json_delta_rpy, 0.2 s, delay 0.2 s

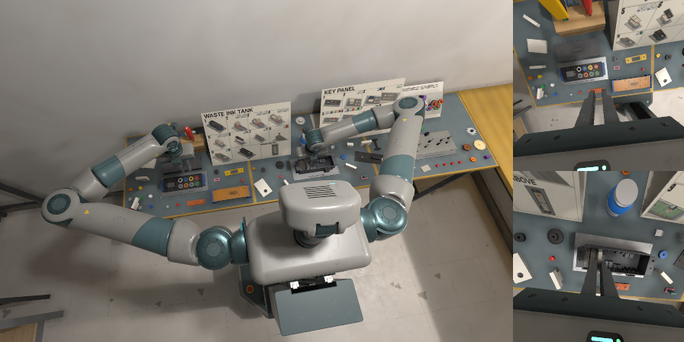R 457 -190 87, 4 -7 -100, 0 -100 7, 8. L 445 369 261, 0 0 -100, 0 -100 0, 16. Base. Camera -24 137 1265, 38 -5 -92, -16 -99 -1

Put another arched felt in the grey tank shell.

{"right": {"position": {"x": 0.1, "y": 0.2, "z": -8.5}, "grip": 0.00}}
